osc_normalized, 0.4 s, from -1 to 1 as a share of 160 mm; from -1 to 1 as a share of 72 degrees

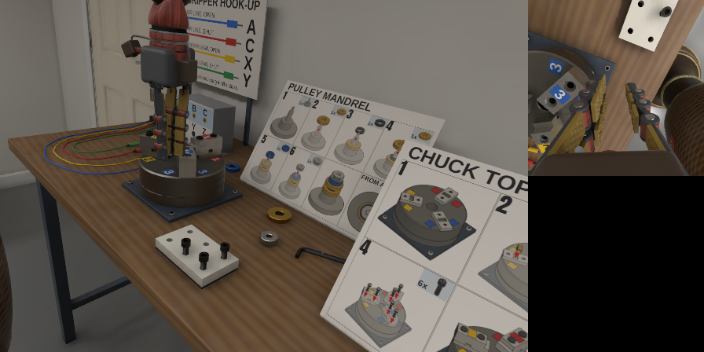R 379 -291 170, 0 1 -100, -100 -1 0, 26. Camera -149 -656 408, 87 28 -41, 35 -93 11

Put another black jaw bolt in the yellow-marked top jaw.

[-0.340, -0.373, -0.059, 0.004, -0.001, 0.529, 0.61]
